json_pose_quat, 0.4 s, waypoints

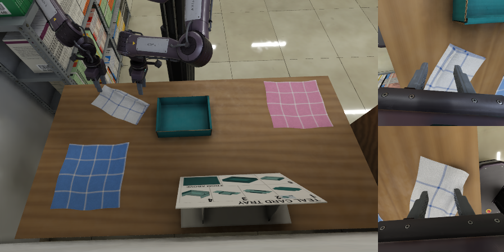R 407 -126 82, 18 4 -98, -90 -40 -18, 48. L 324 60 82, 22 3 -98, 89 41 21, 49. Base. Camera 748 585 871, -40 -25 -88, -50 87 -2
{"right": {"position": [0.407, -0.126, 0.082], "rotation": [0.067, -0.834, 0.543, -0.065], "gripper": 0.048}, "left": {"position": [0.324, 0.060, 0.082], "rotation": [0.085, 0.540, 0.834, 0.072], "gripper": 0.049}, "base": [0.000, 0.000, 0.000]}

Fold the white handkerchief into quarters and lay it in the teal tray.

{"right": {"position": [0.435, -0.103, 0.079], "rotation": [0.055, -0.904, 0.421, -0.047], "gripper": 0.056}, "left": {"position": [0.319, 0.036, 0.080], "rotation": [0.088, 0.419, 0.902, 0.058], "gripper": 0.055}}
